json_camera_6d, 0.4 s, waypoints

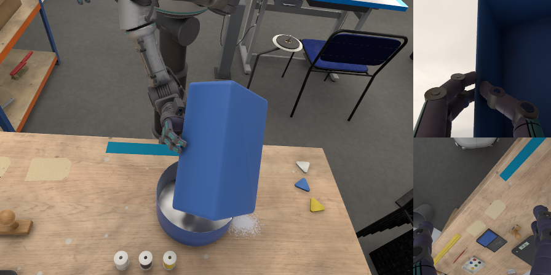R -270 -293 547, -13 64 76, 73 58 -36, 83, tips 0 -50 96, 8 49 97, -8 49 97. L -39 15 494, 31 64 -71, 88 10 47, 0, tips 0 2 93, 8 -8 97, -8 -3 96. Camera 658, 13 -64 -76
{"right": {"position": [-0.270, -0.293, 0.547], "rotation": [0.672, -0.504, 0.542, 0.728, 0.581, -0.363], "gripper": 0.083, "thumb": [0.000, -0.050, 0.096], "index": [0.008, 0.049, 0.097], "middle": [-0.008, 0.049, 0.097]}, "left": {"position": [-0.039, 0.015, 0.494], "rotation": [-0.367, 0.764, 0.531, 0.878, 0.096, 0.468], "gripper": 0.000, "thumb": [0.000, 0.002, 0.093], "index": [0.008, -0.008, 0.097], "middle": [-0.008, -0.003, 0.096]}}

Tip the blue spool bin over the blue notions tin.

{"right": {"position": [-0.270, -0.293, 0.547], "rotation": [0.672, -0.504, 0.542, 0.728, 0.581, -0.363], "gripper": 0.083, "thumb": [0.000, -0.050, 0.096], "index": [0.008, 0.049, 0.097], "middle": [-0.008, 0.049, 0.097]}, "left": {"position": [-0.052, 0.014, 0.498], "rotation": [-0.286, 0.772, 0.568, 0.931, 0.083, 0.355], "gripper": 0.000, "thumb": [0.000, -0.025, 0.068], "index": [0.008, 0.024, 0.071], "middle": [-0.008, 0.021, 0.076]}}
